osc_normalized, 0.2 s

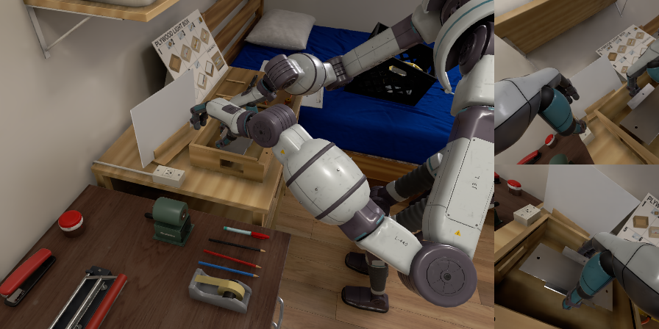R 655 126 72, -3 7 -100, 100 -2 -3, 103, tips 21 -5 154, 33 122 155, 9 116 155. L 681 331 198, 47 -18 -86, -81 30 -50, 55, tips 21 -20 153, 30 -96 154, 6 -96 154. Base. Camera 379 1039 764, 20 -72 -66, -95 -30 4

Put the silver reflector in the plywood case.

[0.000, 0.001, -0.020, 0.000, 0.000, 0.000, -0.49, 0.000, 0.000, 0.000, 0.000, 0.000, 0.000, 0.000, 0.000, 0.000, 0.000, 0.000, 0.000, 0.000, 0.000, 0.000, 0.08, 0.000, 0.000, 0.000, 0.000, 0.000, 0.000, 0.000, 0.000, 0.000, 0.000, 0.000, 0.000]
